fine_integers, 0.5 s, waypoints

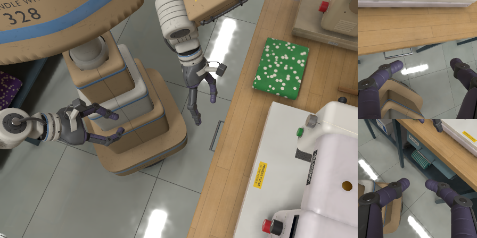R 347 10 352, 5 71 -70, 100 -1 7, 23, tips 0 -20 146, 0 20 146. L 379 249 278, 56 3 -83, 53 -78 34, 73, tips 0 59 146, 0 -30 147. Camera 629 96 1028, -31 8 -95, 42 90 -6
34652,1007,35183,-17541,-17946,-8067,2318,0,-2013,14580,0,1964,14635,37928,24935,27782,26813,9661,8382,7296,0,5942,14634,0,-3015,14685

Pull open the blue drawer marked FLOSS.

34557,1009,35236,-17519,-17964,-8063,2340,0,-2014,14586,0,2001,14645,37737,24805,27807,26831,9663,8365,6338,0,5922,14638,0,-2024,14682
